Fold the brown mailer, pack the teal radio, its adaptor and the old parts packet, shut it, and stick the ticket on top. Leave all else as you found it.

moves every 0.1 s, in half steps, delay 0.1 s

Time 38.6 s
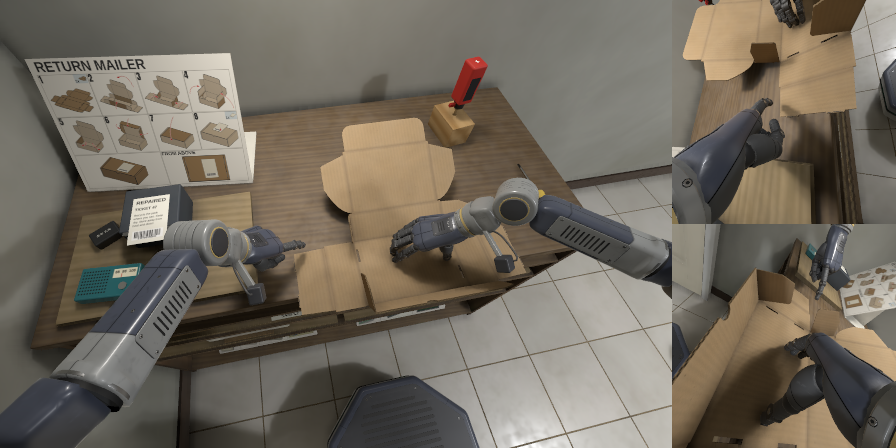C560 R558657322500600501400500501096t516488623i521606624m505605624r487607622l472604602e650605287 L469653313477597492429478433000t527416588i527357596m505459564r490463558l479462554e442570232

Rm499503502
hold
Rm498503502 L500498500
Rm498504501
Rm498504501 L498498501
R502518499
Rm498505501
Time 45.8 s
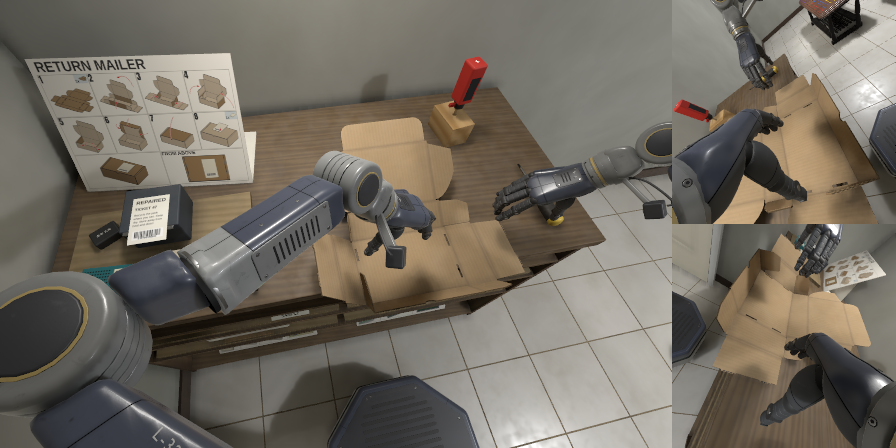C560 R615639340503600503400503506096t516488623i521606624m504606625r487607622l472604602e674594272 L539628317497600498406496466096t515512623i521394624m504394626r488393622l472395602e457561262

R526528570518530497500 L516596501e520556517
R516520553514522499500 L504592499e512554506
R505508521507510500500 L500580497e512552503
L499564496e510544500
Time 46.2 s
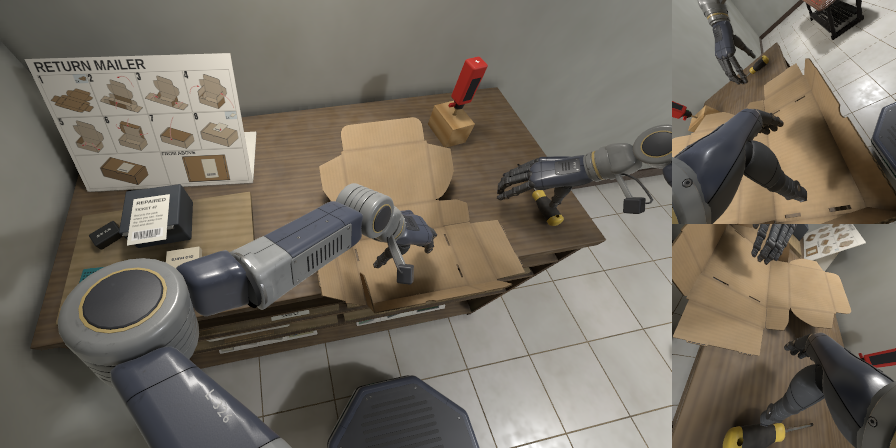C560 R622644355505599513403502525096t516488623i521606624m504606625r487607622l472604602e673596273 L544650318497600498406496466096t515512623i521394624m504394626r488393622l472395602e463574267

R498498497 L499550496e510536500
L498532497e507524500
L496520495e506514501
Lm500498501e506506505
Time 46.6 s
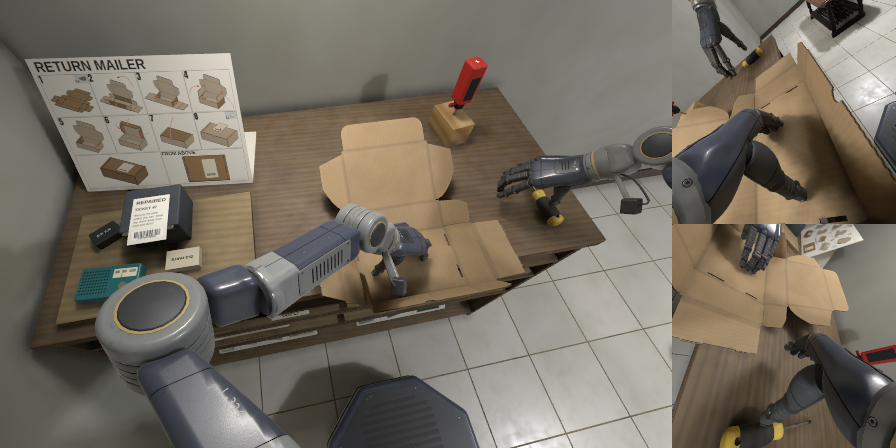C560 R622644355506599514403502526096t516488623i521606624m504606625r487607622l472604602e673596273 L544657318498600500406499465096t515512623i521394624m504395624r488393622l472395602e463579266

hold
hold
L498514497
Lm499498502
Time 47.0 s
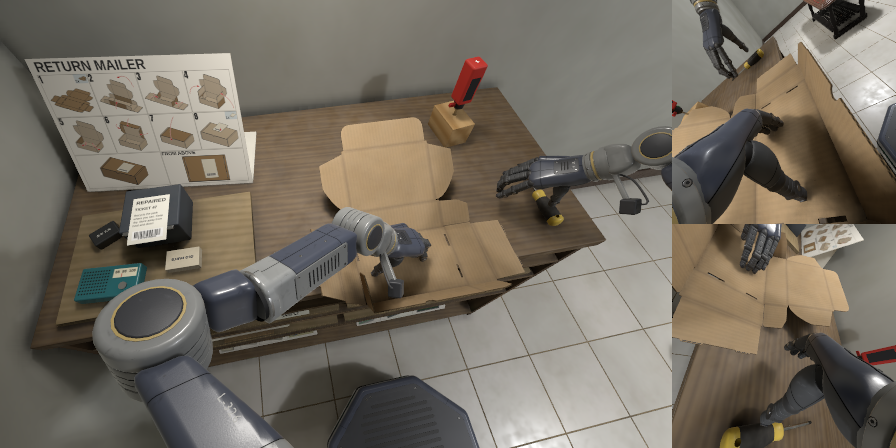C560 R622644355506599514403502526096t516488623i521606624m504606625r487607622l472604602e673596273 L544658318500600501406500465096t515512623i521394624m505395624r488393622l472395602e463580265

R497500500
L498514497496502508500m498497502
hold
hold
Lm498496501
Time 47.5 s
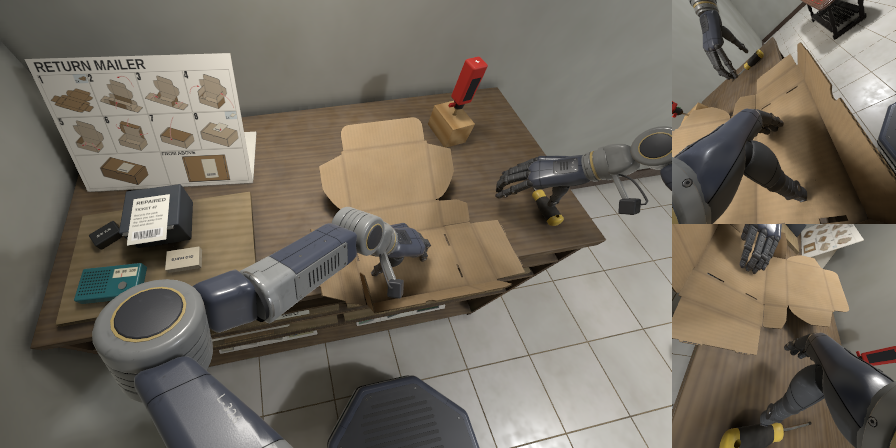C560 R622644355506599514403502526096t516488623i521606624m504606625r487607622l472604602e672596273 L544657318500600501406500466096t515512623i521394624m505395625r488393622l472395602e463580265

Rt500509501i501507497m500494500r500496500l500497502
Rt498518502i502506497m499485501r500488502l500488506
Rt498532503i502506498m499485501r498485503l496487506
Rt498532500i502506497m498490502r496485502l497487505 Lm498495500
Rt502535495i501506497m500485498r497485501l498486504
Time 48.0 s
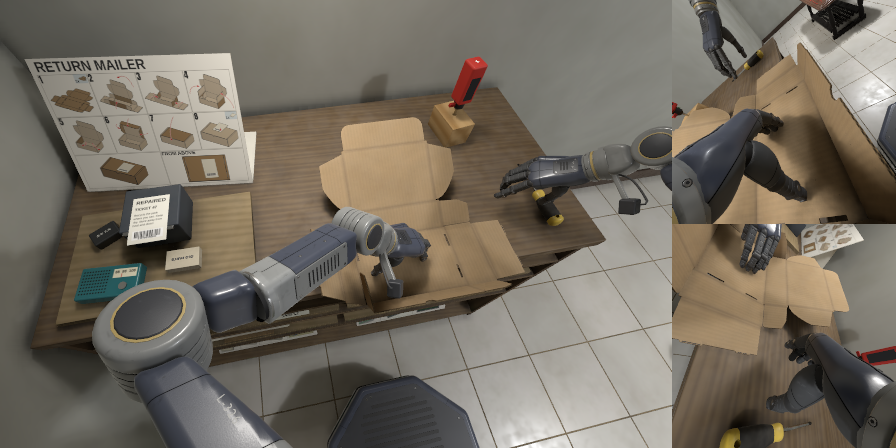C560 R622644355506599514403502526073t514513626i523611622m503591626r486593624l470592608e672596273 L544657318500600501406500466096t515512623i521394624m504395625r488393622l472395602e463580265

Rt505535490i501506497m501485498r499485500l498486503
Rt506532485i501508495m502486497r501485499l499486502
Rt507529481i501507496m501486496r502486498l501487501 Lm498494501
Rt506525478i501507495m500487495r502486497l504488500
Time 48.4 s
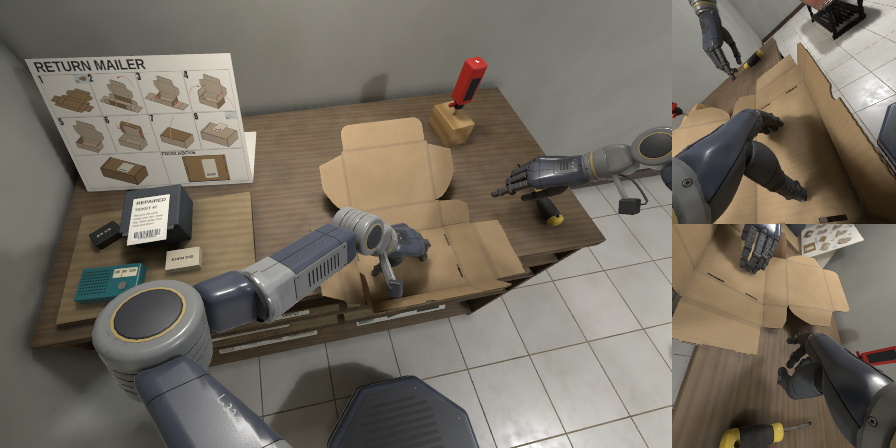C560 R622644355506599514403502526025t519556613i524620617m504574624r485573624l467574612e672596273 L544657318500600501406500466096t515512623i521394624m504394625r488393622l472395602e463580265

Rt505520480i501508494m500487495r502486496l505488499
Rt504515484i501508494m500488494r502487495l505488498 Lm497494500
Ri501510492m501488493r502487494l504488497
Ri501509492m501489493r502488494l504488497
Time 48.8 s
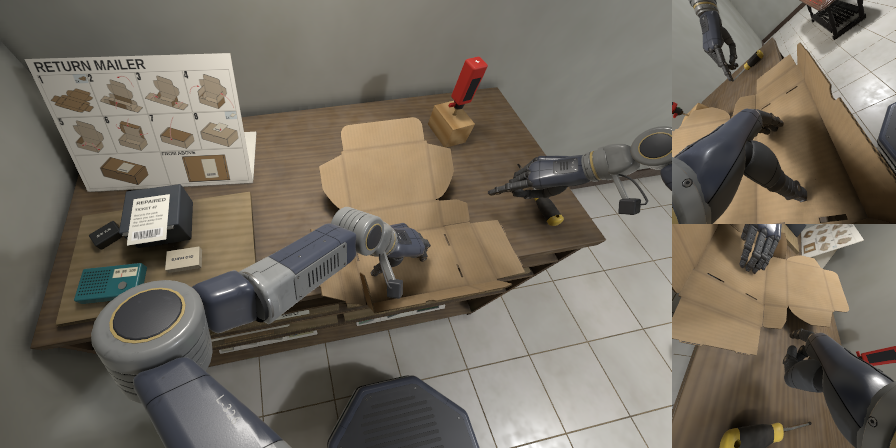C560 R622644355506599514403502526000t527582590i525630610m504556616r487556618l474558611e672596273 L544657318500600501406500466096t515512623i521394624m504394626r488393622l472395602e462580265

Rt503501499i501508492m500490492r502488493l504489496 Lm497494500
Rt504500499i501508492m500490491r501489492l504489495 Lm497493500
Rt505499500i501506493m499491491r501489492l503489495
R503502500t505498500i500503496m500492490r501490491l505490494
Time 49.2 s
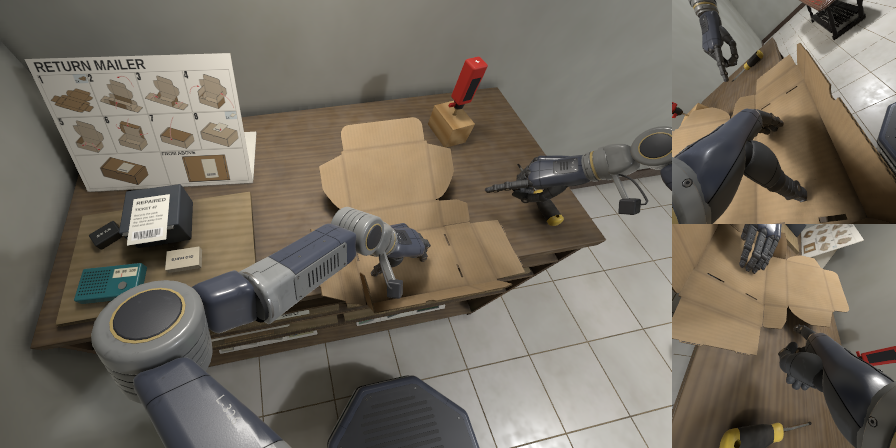C560 R622644355506599514403502526000t531583587i527642598m505541604r490538608l475543606e672596273 L544657318500600501406500466096t515512623i521394624m504394626r488393622l472395602e462580265

Rt506498501m500492490r501491491l507491494
Rt505499500m501493490r501492490 Lm498493499
R500500500t503500499m501494490r501492490l506500498
Rt496501500m500495489r501493489l505500498
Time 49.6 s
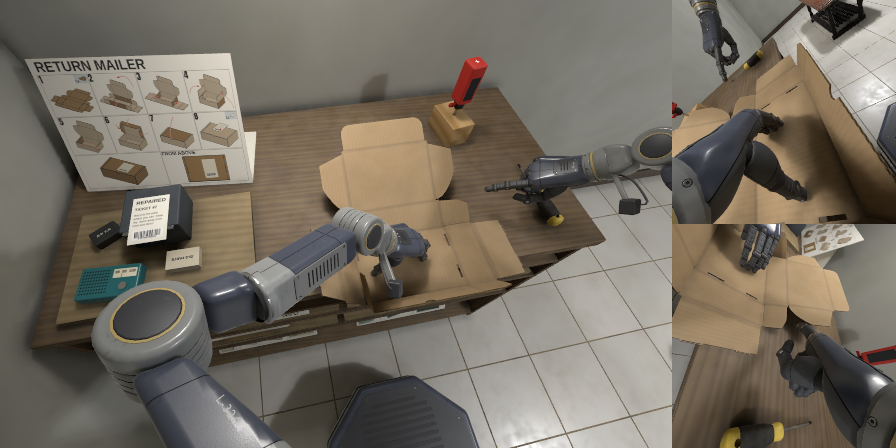C560 R622644355506599514403502526000t537582587i527643597m506531591r491527595l480533600e672597273 L544657318500600501406500466096t515512623i521394624m504394625r488393622l472395602e462580265

Rt493501500m500497490r501496491l504500498
Rm500499493r501498494l504500498
Rt495501500m500500495r500500495l504500498
Rm500501495r500500495l504500498 Lm498493500
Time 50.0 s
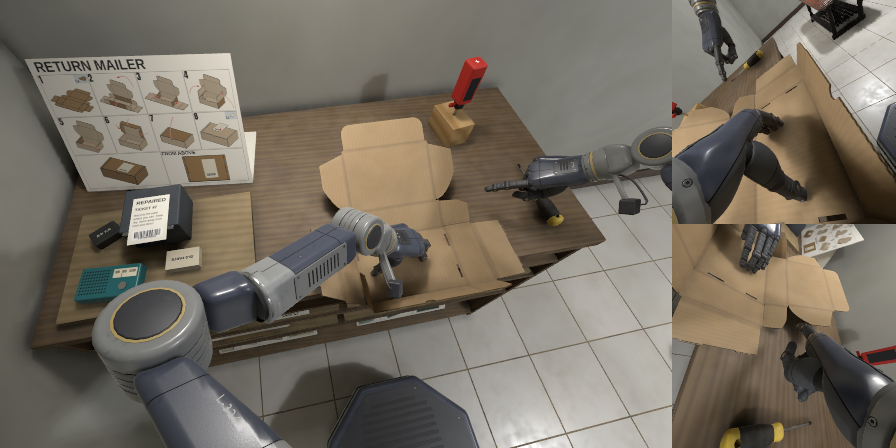C560 R622644355506599514403502526000t531583587i527643597m505529580r492523586l481532597e672597273 L544657318500600501406500466096t515512623i521394624m504394625r488393622l472395602e463580265

Rt497500500m500502496r500500495l504500498
Rt498500500m500502496r500501495l504500498
Rm500502496r500501496l503500498
Rm500502496r500501496l503500498
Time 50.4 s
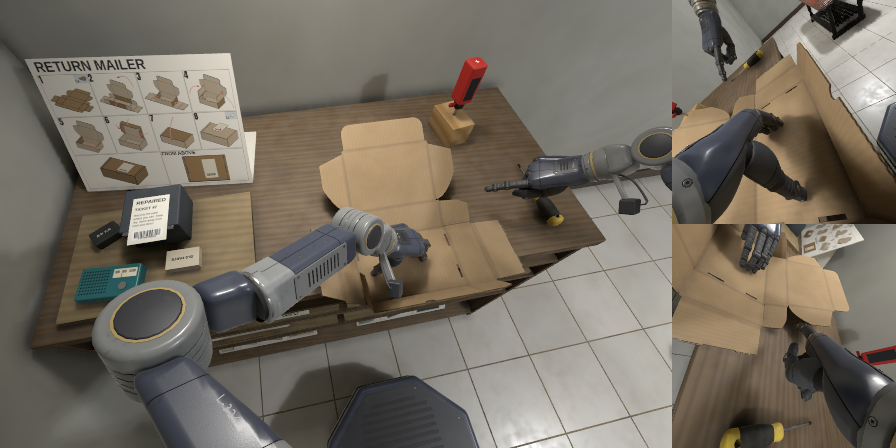C560 R622644355506599514403502526000t527583587i527643597m505531574r492524579l483531595e672597273 L544657318500600501406500466096t515512623i521394624m504394625r488393622l472395602e463580265

R500526503m500502497r500501496l503500497
R496558508m500503497r499501496
R493578510m500503497r499501496l503500497
R494582509m500503497r500502496l504500497 Lm497492501
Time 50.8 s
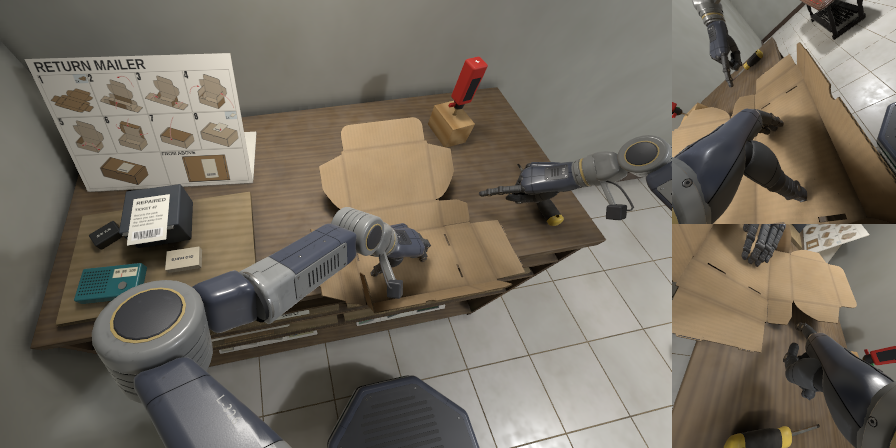C560 R621652356505599514403502526000t527583587i527643597m505534570r492526574l483530593e670599273 L544657318500600501406500466096t515512623i521394624m504394625r488393622l472395602e463580265

R480556503m500503497r500502496l504500496e481518504
R460520492501498502500m500503497r500502496l504500496e491506504
R459496481498498507500m500503497r499502496l504500496
R470486472495500514500r499502496l504499496 Lm499497500
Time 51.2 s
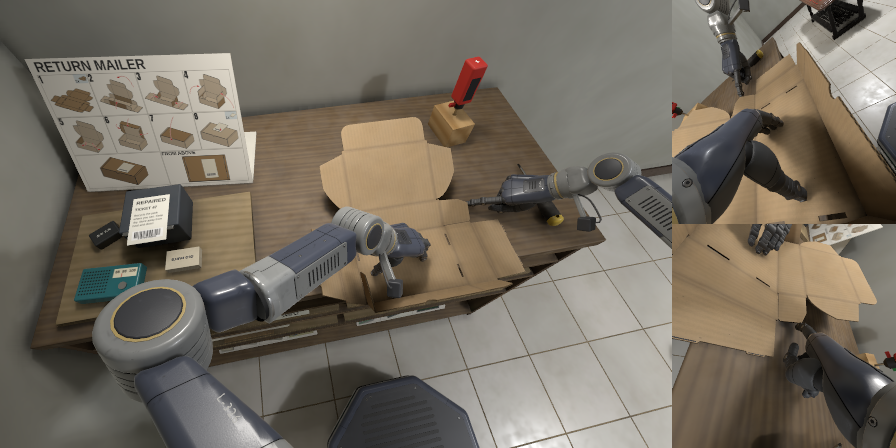C560 R615662356504599514403501525000t527583587i526643597m505538566r492528569l484530589e666604274 L544657318500600501406500466096t515512623i521394624m503390626r488393622l472395602e463580265

R475478466493498518500i503502498r499502496l504500496 Lm499498500
R472476461490494517500i507504496r500502497l504500496 Lm499498500
R466480460488490514500i511504495r500503497l503500496 Lm499498500
R466480463490490510500i509503495r500503497l503500496 Lm499499500
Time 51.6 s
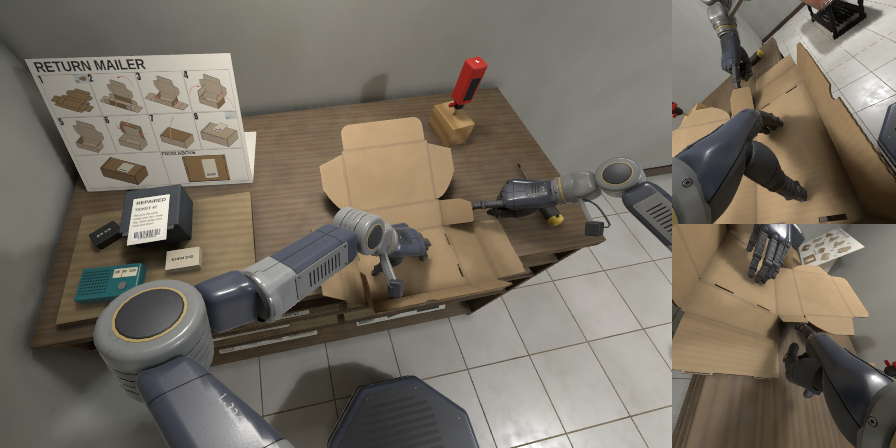C560 R608657347491599506403490523000t527583587i529644596m505540564r491532563l485529585e667607270 L544658318500600501406500466096t515512623i521394624m503390625r488393622l472395602e463580265

R460482465493494508500i505502496r499503497l503500496 Lm500501500
R454488467i499502498r499503497l503500496e499504496 Lm500502501
R448498473498498501500i492500501r499503498l502500496e494504502
R444508481i489497504l502500496e487508509 Lm500503502
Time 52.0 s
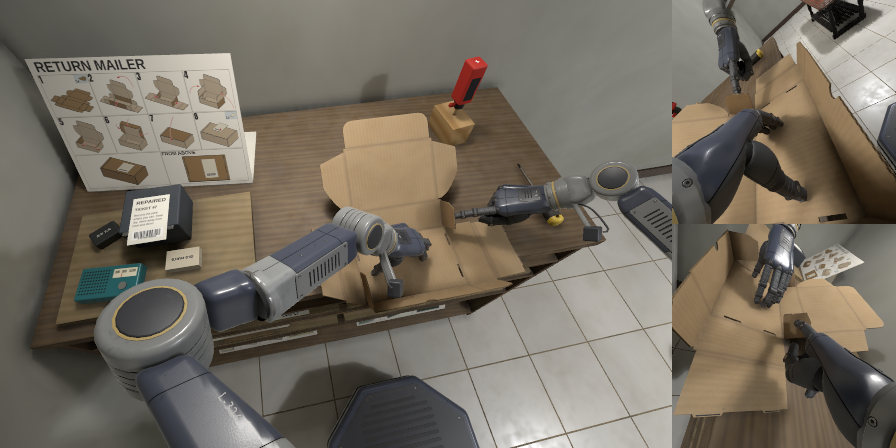C560 R599655340488599503403487520000t527583587i529646594m505540564r490537559l485529581e666608269 L544658318499600501406500466096t515512623i521394624m503390624r488393622l472395602e463580265

R444516491i489494507l502500496e481510514
R450524499i491493507l502500496e477510517 Lm500504502
R459532508i498495505l501500496e474508519 Lm500505502
R467538512i507500500l501500496
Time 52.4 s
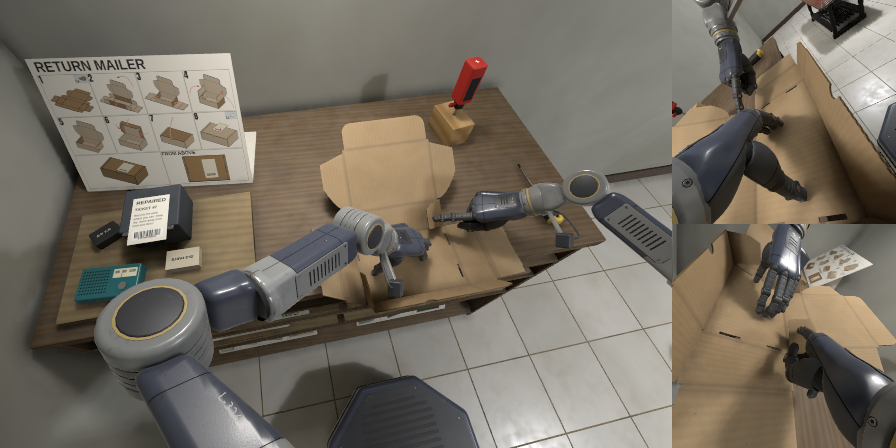C560 R587660340487599502403487520000t527583587i518639601m505540564r490538558l485528577e662610272 L544658318499600501406500466096t515512623i521394624m504390624r488393622l472395602e463580266

R480528510i511504495l501500496 Lm500506502
Ri511505493l501500496
R516484498i512506491l501500496 Lm500507503
R542460494i508505493l500500496
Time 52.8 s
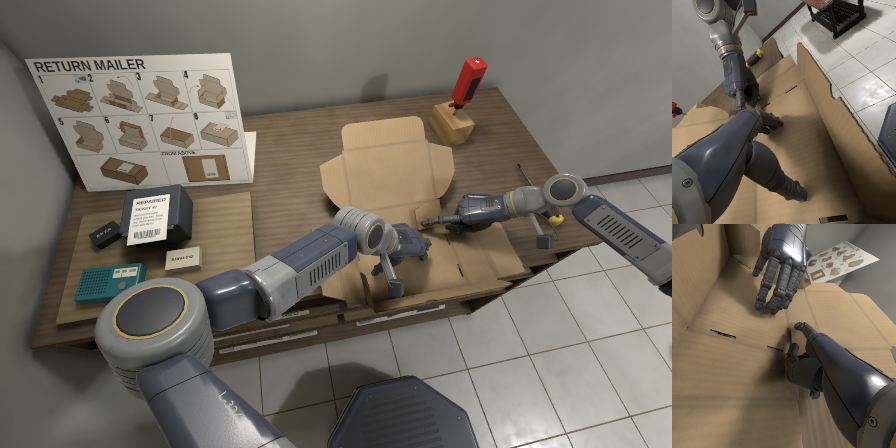C560 R585663341487599502403487520000t527583587i530644596m505540564r490538559l484528574e659611274 L544658318500600501406500466096t515512623i521394624m504391624r488393622l472395602e463580266

R560452498i500501500l500500496 Lm500508503
R567458503i493498504l500501496e531480488 L495514494
R569472509i492497505l501501497e526480491
R571486512i495498503l501501497e520484493 Lm501508502
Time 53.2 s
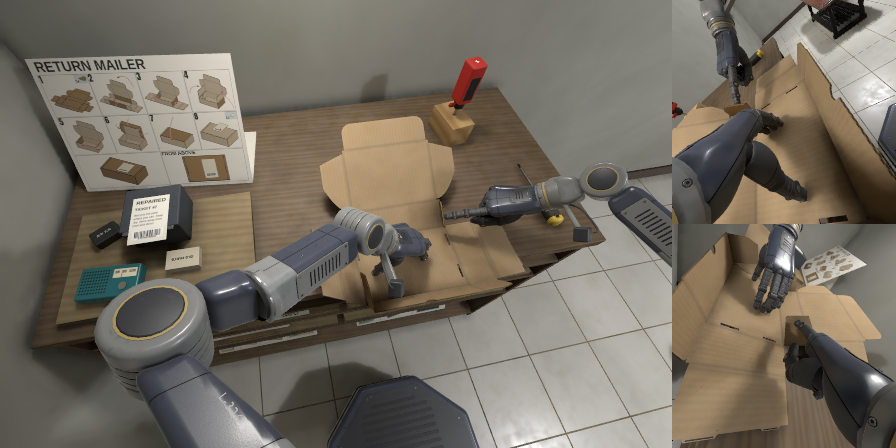C560 R600653342487599503403487520000t527583587i529645595m505540564r490538559l483528568e667607270 L545658318500600501406500466096t515512623i521394624m503391625r488393622l472395602e463580266

R567494490i497499502l500501497e522494476 Lm501509502
R565494460l500501497e528504450
R562494435l500502497e530510429 Lm501509502
R561494424498500501500i500501499l501502497e527512421 Lm501510503
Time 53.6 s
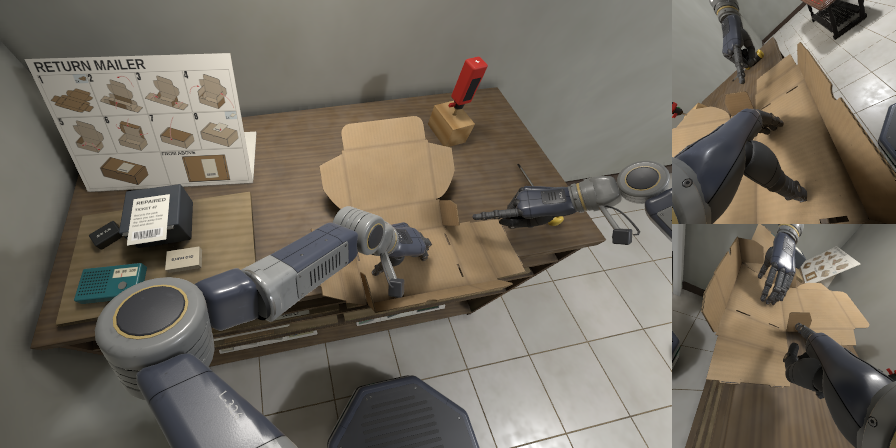C560 R615652335487599503403487520000t527583587i527644597m505540564r490538559l482530565e673607259 L545658318500600501406500466096t515512623i521394624m504392625r488393622l472395602e463580266

R554502418494502505500i500501498l500502497e518514420
R546510417490502507500l500502497e508516422
R535522415484502512500i500502498l500502497e497520428
R525534415476504518500i501504495l500502497e489524434 Lm501511502
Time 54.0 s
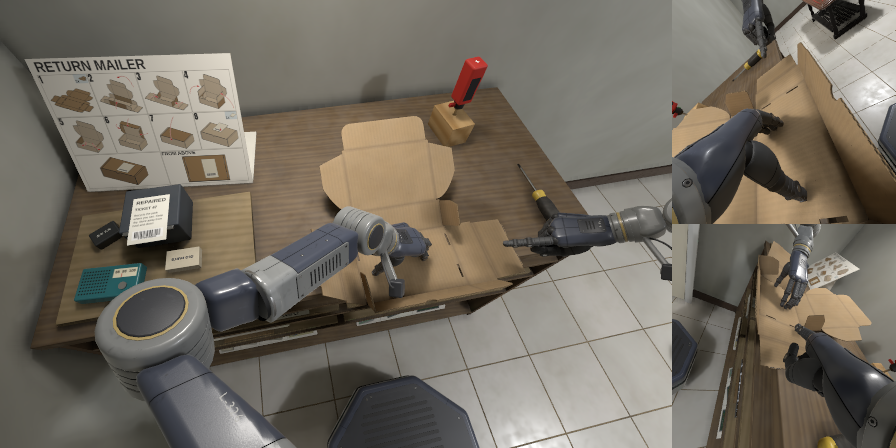C560 R625653319483599499404484522000t527583587i526643598m505540564r490538559l481532561e675610245 L545657318500600501406500466096t515512623i521394624m504392625r488393622l472395602e463580266

R516540414474506522500i501502497l500502497e482524439
R511542413472506523500i500499501l500502497e479524441
R501536430479506518500i500498502l500502497e477520452 Lm501511502
R491524457489506513500i500498502l500502497 Lm501511502
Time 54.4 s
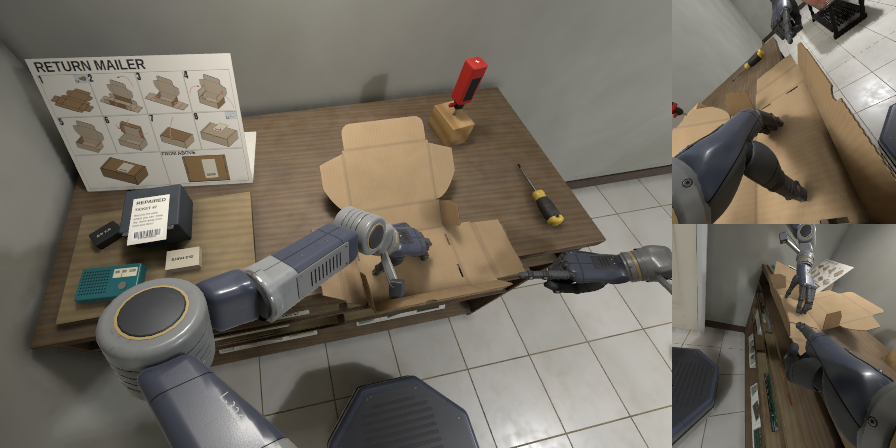C560 R627662300467593482409473530000t527583587i527645595m505540564r490538559l480534558e671615230 L545657319500600501406500466096t515512623i521394624m504393625r488393622l472395602e463580266

R483518473497506510500l500502498e487508472
R478514477500504510500l500502498e545452487 Lm502512502
R481516474499506508500l500502499e575416497
R491516474496510505500e546442496
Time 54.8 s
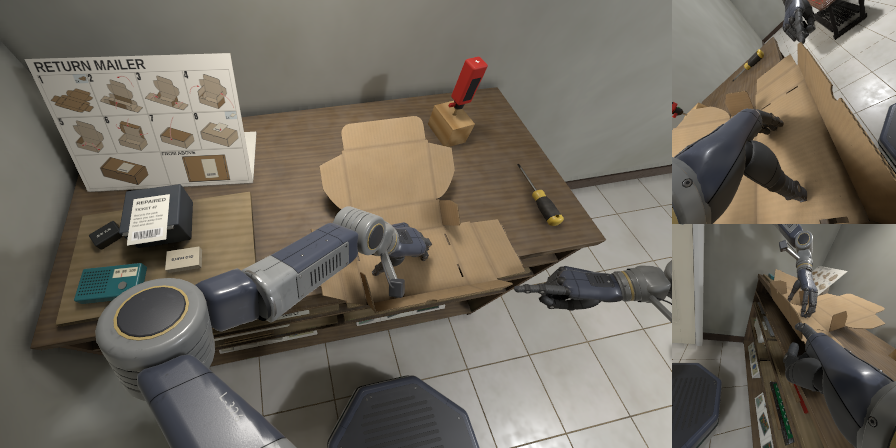C560 R623665294459589482412467534000t527583587i527643597m505540564r490538559l479537555e672614224 L545658319500600501406500466096t515512623i521394624m504392625r488393622l472395602e463580266

R494510485498506504500e512482493
Lm501512503
hold
Lm501513503
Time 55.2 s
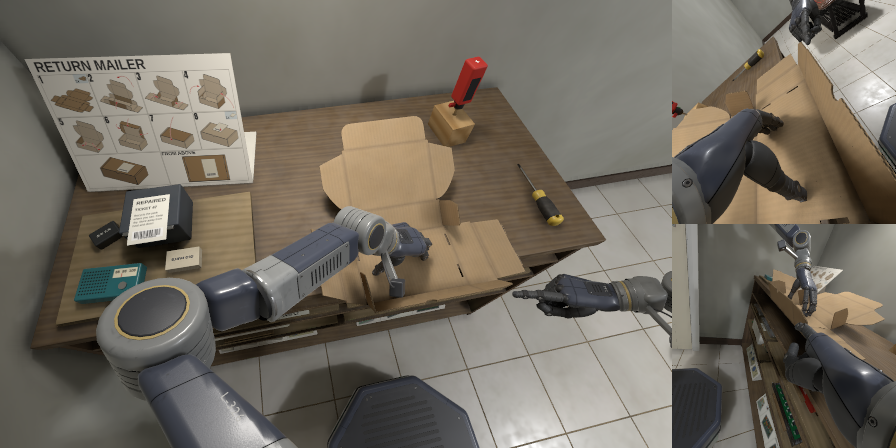C560 R622667291456588482414465538000t527583587i527643597m505540564r490538559l479538555e678606223 L545658319500600501406500465096t515512623i521394624m504393625r488393622l472395602e463580266

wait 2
R499498498
R496498498
hold
R499498498 Lm501514502
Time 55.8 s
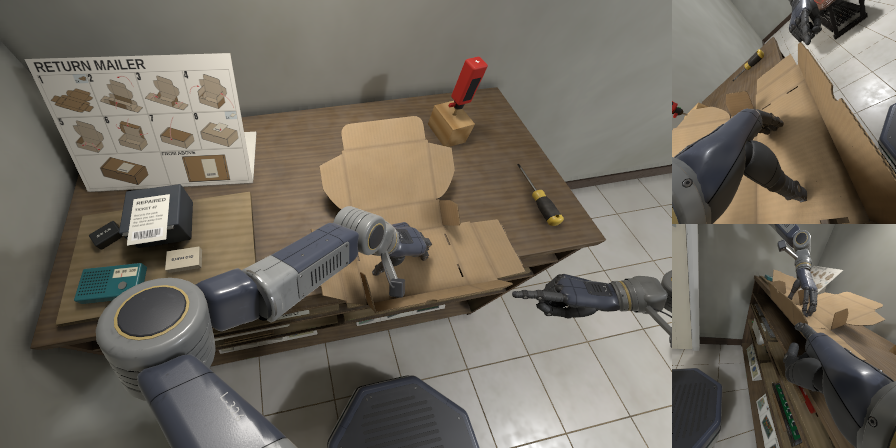C560 R622667291456588482414465538000t527583587i527643597m505540564r490538559l479538555e678606223 L545657319500600501406500466096t515512623i521394624m504393625r488393622l472395602e463580266

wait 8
Lm501514503
hold
R484496509502498496500
R466490525505492494500
R466482542509486489500e514488559
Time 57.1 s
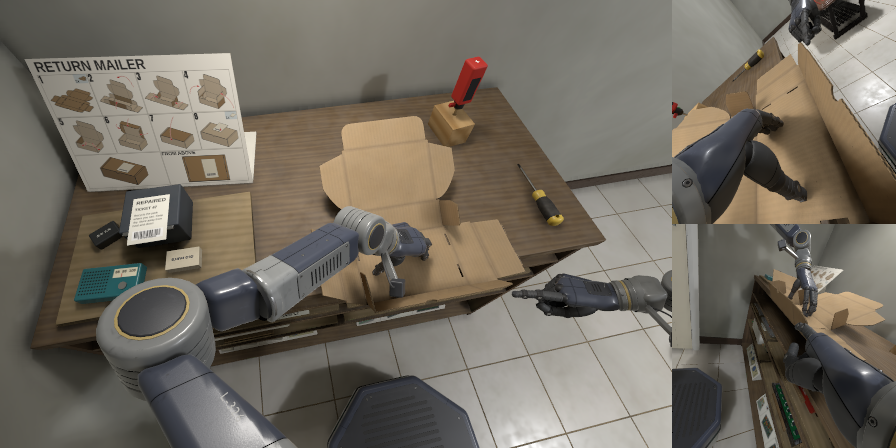C560 R621667292457589482414466537000t527583587i527643597m505540564r490538559l479538555e678606224 L545657319500600501406500466096t515512623i521394624m504393625r488393622l472395602e463580266

R481474556513480481500
R489470560516478478500
R489470555517476480500i499501500
R487472549517476480500i498501499 Lm501514502
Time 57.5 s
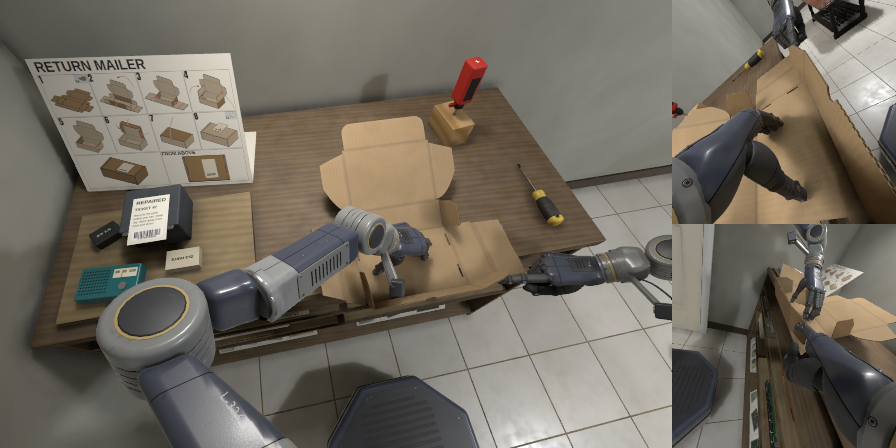C560 R617662303471595485406475522000t527583587i528643597m505540564r490538559l479538555e681602239 L545657319500600501406500466096t515512623i521394624m504393626r488393622l472395602e463580266

R483474545519476479500i497503497e505464571
R478476541517478480500i496503496
R473478537516478481500i497503495
R462482530512484486500i499504494
